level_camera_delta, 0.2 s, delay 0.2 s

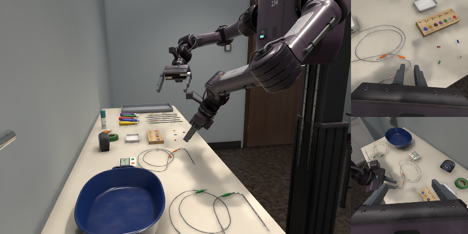R -17 141 1098, -25 67 -70, -93 5 37, 110. L 46 317 988, -51 83 20, 36 -1 93, 22. Camera 374, 0 23 97, 100 1 0

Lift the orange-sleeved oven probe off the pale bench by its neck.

R500500499500500500500 L490526513499500499500
